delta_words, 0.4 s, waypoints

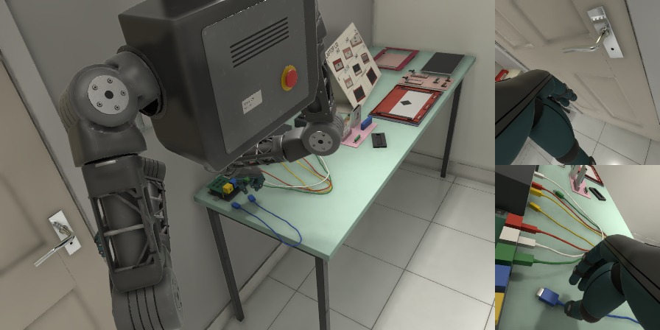R -116 879 1097, -3 100 8, 89 -1 45, 23, tips 15 28 125, 23 66 125, 6 66 125, -10 40 66. L -414 712 735, 1 100 0, 97 -1 23, 96, tips 15 12 123, 21 -106 124, 4 -106 125, -13 -107 122. Base. Camera 949, -8 58 81, 99 14 0

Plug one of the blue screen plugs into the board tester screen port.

R left 2 down 9 away 17 tipaway 0 open 9t500495500i500504500m500505500r500500500 L right 0 B500500500
